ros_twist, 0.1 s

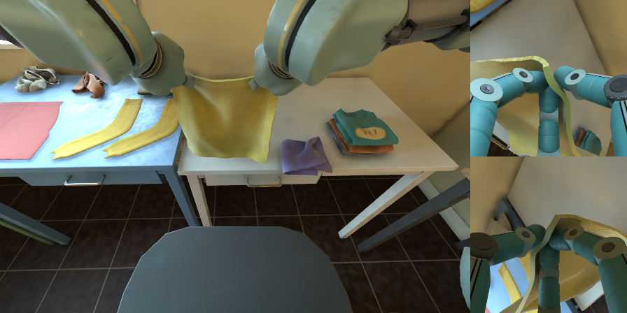R 502 -76 1101, 82 0 -57, -57 0 -82, 1, tips 0 -11 145, 5 6 144, -6 5 144. L 502 126 1101, 82 -1 -57, 57 0 82, 2, tips 0 14 145, 6 -4 143, -5 -3 142. Base. Head 0 49. Camera 100 0 1294, 66 0 -75, 0 -100 0

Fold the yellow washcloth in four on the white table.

right_twist: {linear: {x: 0.001, y: 0.006, z: -0.001}, angular: {x: 0.00, y: 0.00, z: 0.00}}
right_gripper: {position: 0.000}
right_thumb: {thumb_x: 0.000, thumb_y: 0.000, thumb_z: 0.000}
right_index: {index_x: 0.000, index_y: 0.000, index_z: 0.000}
right_middle: {middle_x: 0.000, middle_y: 0.000, middle_z: 0.000}
left_twist: {linear: {x: 0.001, y: 0.006, z: -0.001}, angular: {x: 0.00, y: 0.00, z: 0.00}}
left_gripper: {position: 0.000}
left_thumb: {thumb_x: 0.000, thumb_y: 0.000, thumb_z: 0.000}
left_index: {index_x: 0.000, index_y: 0.000, index_z: 0.000}
left_middle: {middle_x: 0.000, middle_y: 0.000, middle_z: 0.000}
cmd_vel: {linear: {x: -0.170, y: 0.014}, angular: {z: -0.01}}
head: {pan: 0.00, tilt: 0.00}
